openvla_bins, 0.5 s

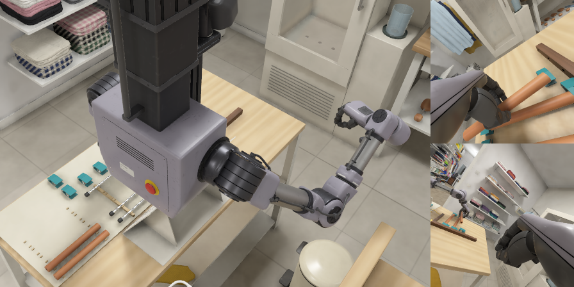R 416 -73 1596, -31 28 91, -43 -89 13, 0, tips 13 40 124, 21 50 125, 5 49 125, -12 41 60, -27 39 55. L -154 -160 1998, -6 69 73, -45 63 -63, 18, tips 15 -30 124, 22 -64 125, 5 -63 125, -12 -43 56, -28 -40 51. Base. Camera 2231, 5 -68 -73

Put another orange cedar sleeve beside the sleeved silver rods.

128 128 128 128 128 128 0 128 128 128 128 128 128 128 128 128 128 128 128 128 128 128 148 124 181 125 155 158 8 128 128 128 128 128 128 128 128 128 128 128 128 128 128 128 128 128 128
